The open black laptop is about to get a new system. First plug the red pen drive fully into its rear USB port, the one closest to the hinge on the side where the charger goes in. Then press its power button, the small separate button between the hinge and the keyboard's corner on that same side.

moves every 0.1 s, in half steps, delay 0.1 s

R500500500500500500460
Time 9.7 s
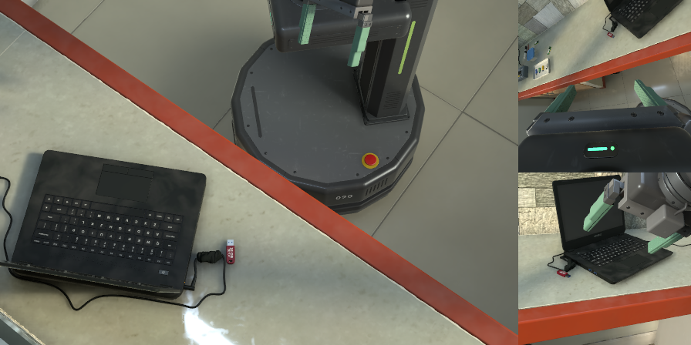C567 R521820443481573435429536561110e507727553

R491508492503496500460
R481518477504492502460
R471530457507486502500
R461542444509480506460
R454550435509476506460
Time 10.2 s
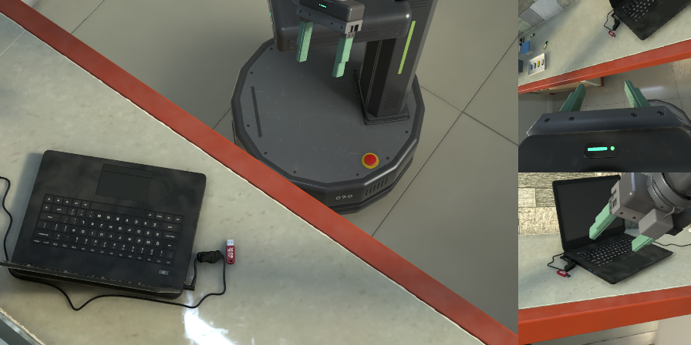C567 R515826435486576437422531555056e516724541

R451552434506474505468
R450552433503474508500
R451554434500476507500
R450554433499476508500
R448552434497476510500
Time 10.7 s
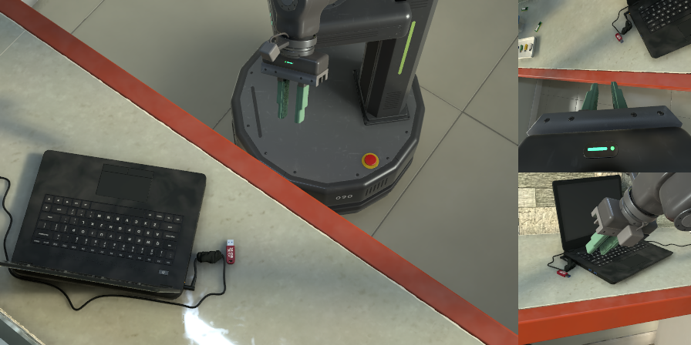C567 R502842416497578438410524536024e518725507

R450552435494478512500
R450552435492480513500
R451554434492480513500
R452556436491480514500
R452558436488480514500
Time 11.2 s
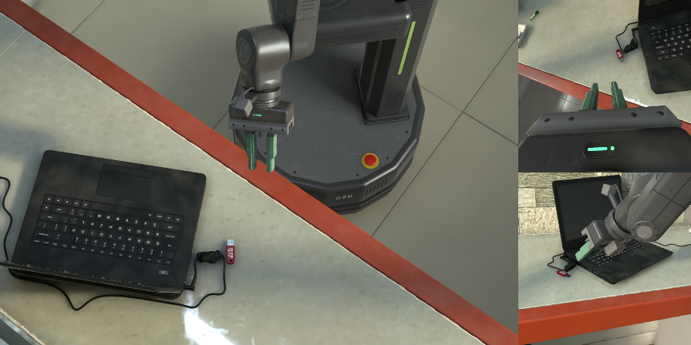C567 R489857398501574433402515515024e510735478

R454558437486482515500
R456558441488484517500
R459554445489484516500
R468544457491488512500
R477532469492492509500
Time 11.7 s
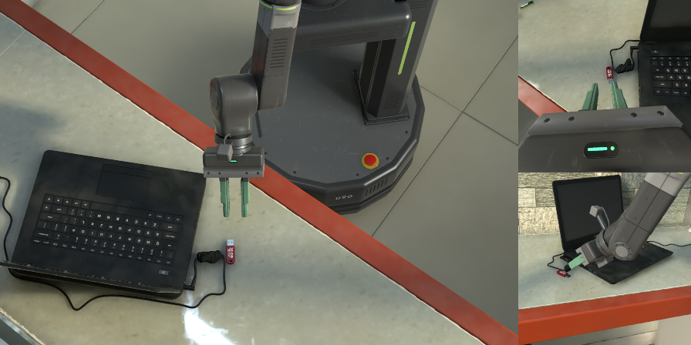C567 R477873382502567426400503499024e499750457

R488518484
hold
hold
hold
hold
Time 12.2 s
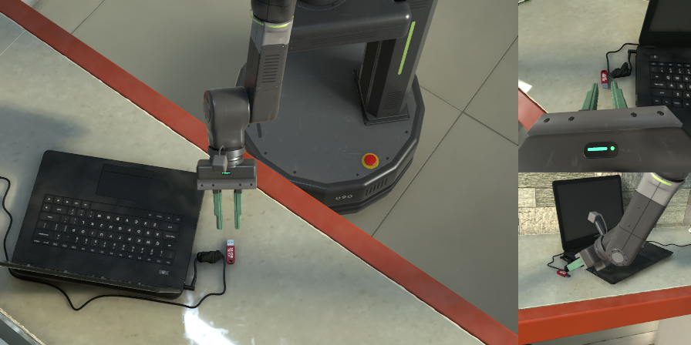C567 R476875380502566425400501497024e497753454

hold
hold
R501496502
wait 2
R501502502
R502518493
R504534482498498501500
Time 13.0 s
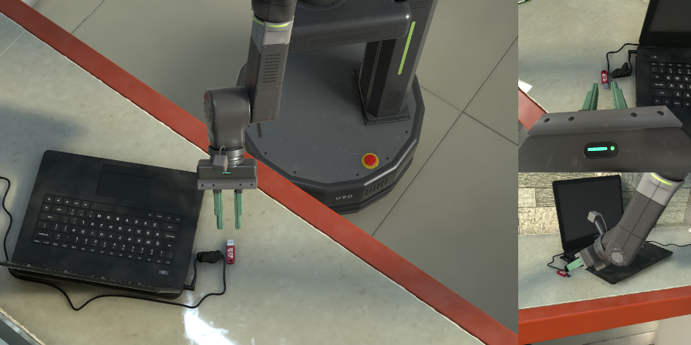C567 R476876380502566425400501497024e498755453

R503542473
R501536472
R503520470
R501506472
R501500477
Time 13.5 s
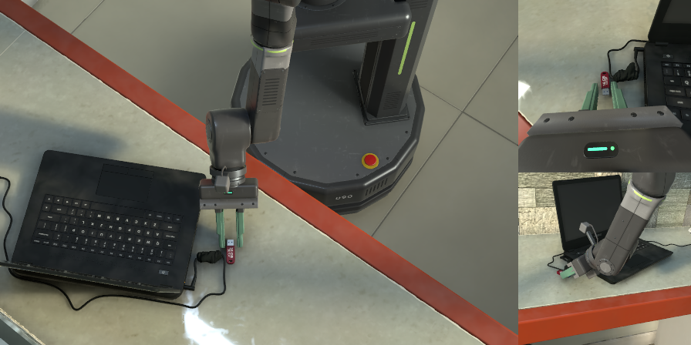C567 R477884372503565424400500496024e497762445

R501498482
R500498490
hold
hold
R500500500500500500477
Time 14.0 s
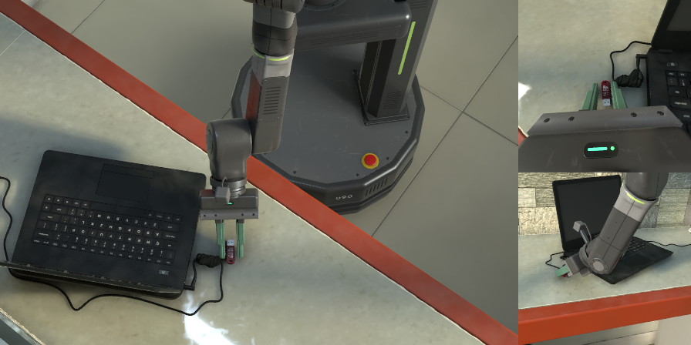C567 R477884368503565424400500497023e498763445

hold
hold
R500498503
hold
hold
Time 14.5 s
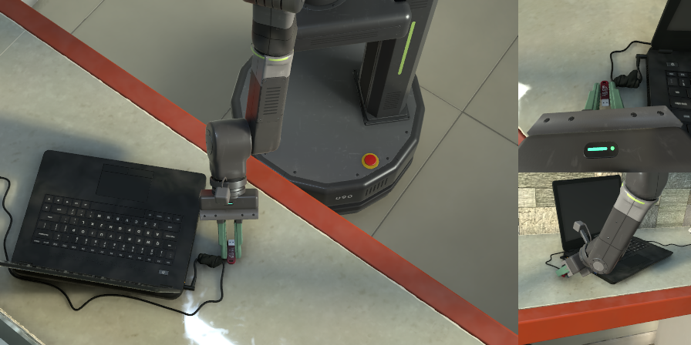C567 R477884368503566425400500497016e498763445

hold
hold
R500484503501492502500
R498470504501484502500
R496468508500476500500
R498476511500468500500
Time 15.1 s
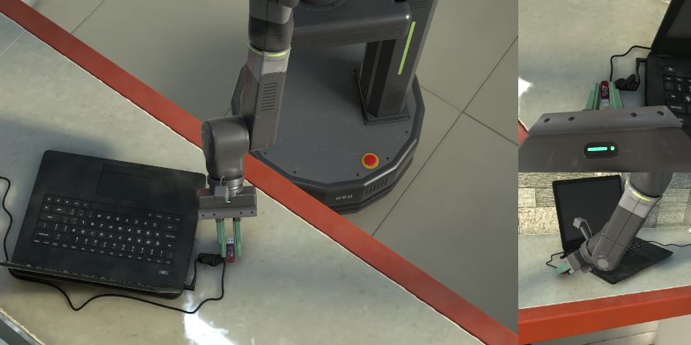C567 R476880369508566425401499489016e493761448

R501486512500464500500
R501496512500462500500
R500500513500462500500
R498500514503464500500
R501500514503464500500
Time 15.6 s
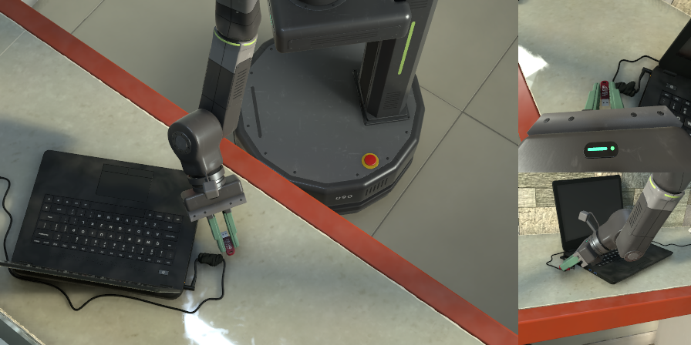C567 R476878371531567433410498457016e480762453

R501500514500462500500
R498498514500462500500
R498498514503462500500
R499500516503464500500
R498500517500464500500
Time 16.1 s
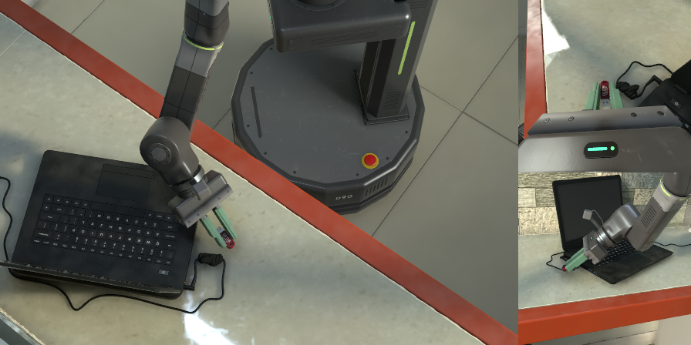C567 R475879374549569447428499431016e472766454

R495502516500464500500
R492504516501464502500
R490508517501464502500
R488510517501464502500
R483512518503466500500
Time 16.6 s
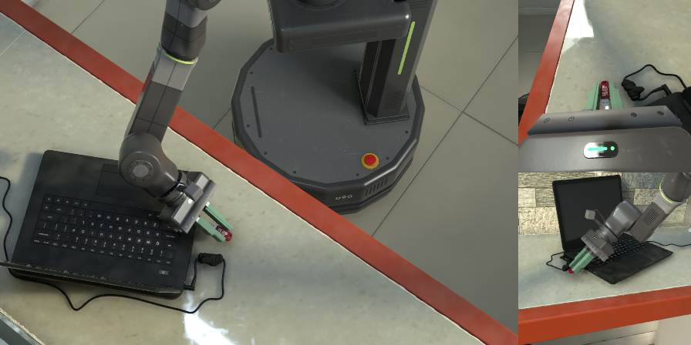C567 R473880379565570469458499409016e464775453

R483512518503470500500
R488510514500476500500
R494506509500484500500
hold
R500498503500498500500
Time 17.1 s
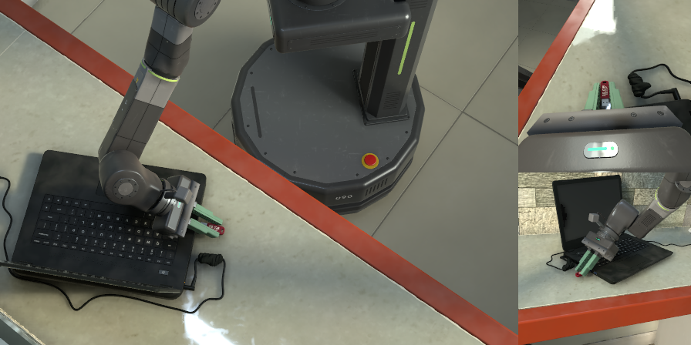C567 R469883382570570485479500402016e460781451

hold
hold
R497498502
R492498503498500501500
R492500503
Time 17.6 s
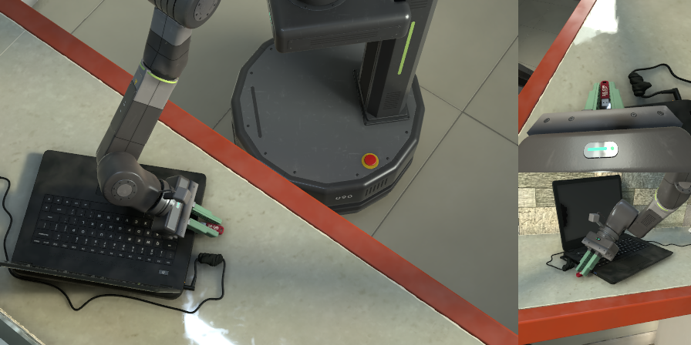C567 R469883382570570485479500402016e460781451

R496500501
R498502501
R498502501
R498500501
R499498498
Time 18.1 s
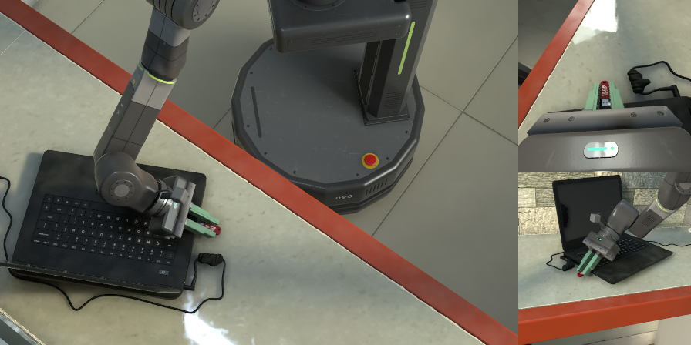C567 R468884382570570485479500402016e459782451

R498498497
R498498497
R497496500499498498500
R497494502498494497500
R496492505497494492500
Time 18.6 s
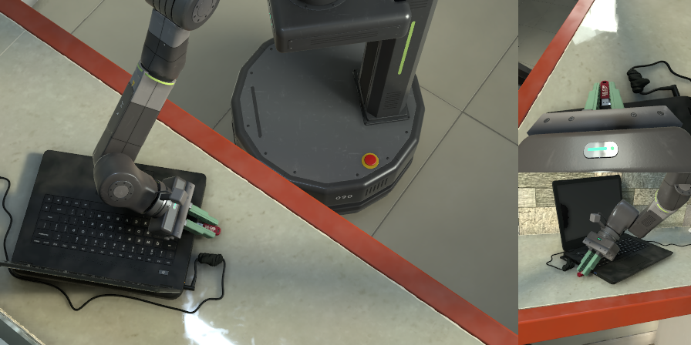C567 R468884382571569486480501402016e459783451

R496492505497496492500
R498494504499496496500
hold
hold
R498496501498500497500
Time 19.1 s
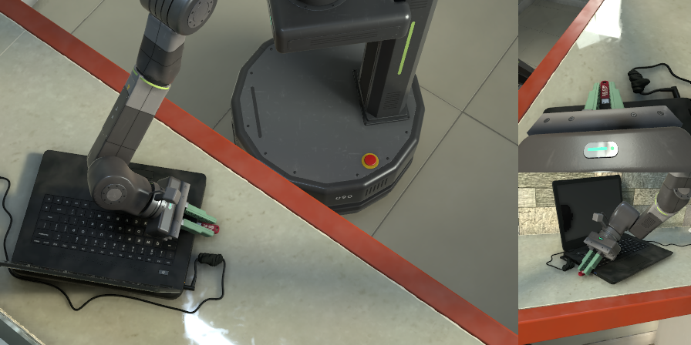C567 R467883383574566488484500401016e457785451

R495498504497498492500
R485500504498498494500
R476500505499500496500
R478500504
hold
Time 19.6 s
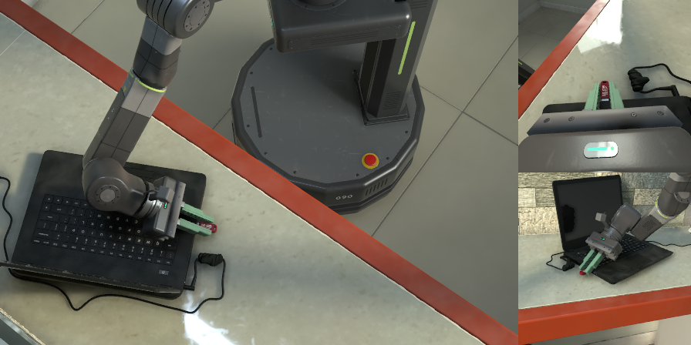C567 R465883383578562488485500401016e455789451

R496500501
R500498500
R503498500
hold
hold
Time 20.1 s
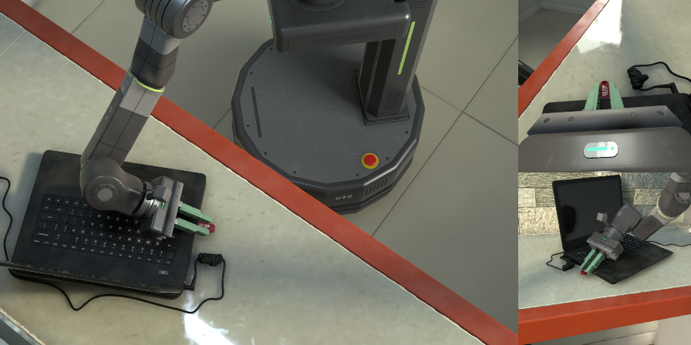C567 R465883383578562488484500401016e455788451

R501498502500500500511
hold
hold
hold
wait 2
R500486500500504500500
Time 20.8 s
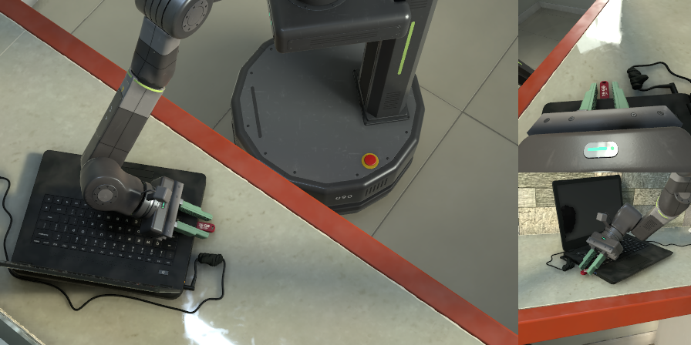C567 R465883383578562488484500401027e455788451

R498464497500512500500
R494454489500522500473
R487464480499530498500
R483480473499534498500
R479490471497538500500
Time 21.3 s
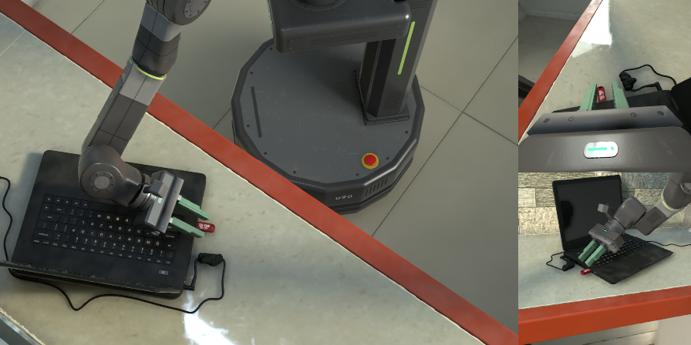C567 R463875379574561474467500406027e456781454

R477494469497538500500
R477494469500538500500
R477496469500538500500
R476496471497538500500
R476496471497538500500
